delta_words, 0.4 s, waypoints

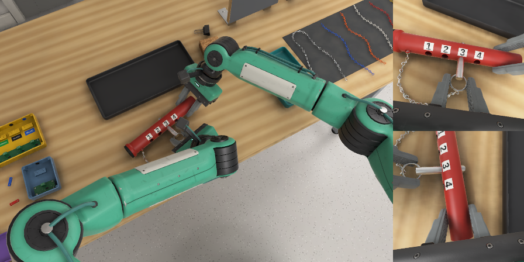R -34 831 444, -46 85 -26, -67 -14 73, 34. L -47 820 343, -48 71 51, 74 1 68, 28. Camera 852, 0 91 40, 100 0 0

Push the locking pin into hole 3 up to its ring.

R left 1 tipnear 1 tipright 1 close 34 L left 12 down 2 away 12 tipaway 0 close 28
